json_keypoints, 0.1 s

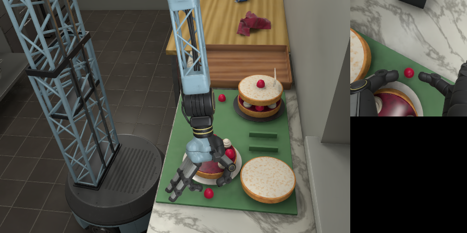R 647 -474 51, 17 -39 -91, -86 -51 6, 44, tips 0 -35 158, 30 125 157, 0 33 161, -30 122 159. Camera 791 -1130 955, -25 70 -67, 96 26 -8
{"arm": {"points": [627.0, -427.4, 160.2, 674.8, -457.1, 49.4, 619.6, -490.2, 53.2], "thumb": [0.0, -35.0, 158.2], "index": [30.3, 124.9, 156.9], "middle": [0.0, 32.8, 160.6], "ring": [-30.3, 122.4, 159.1]}}

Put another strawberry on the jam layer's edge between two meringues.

{"arm": {"points": [626.2, -428.4, 156.6, 673.2, -458.6, 45.9, 619.6, -490.9, 49.7], "thumb": [0.0, -32.4, 158.2], "index": [30.3, 124.0, 156.9], "middle": [0.0, 30.8, 160.5], "ring": [-30.3, 125.3, 156.3]}}
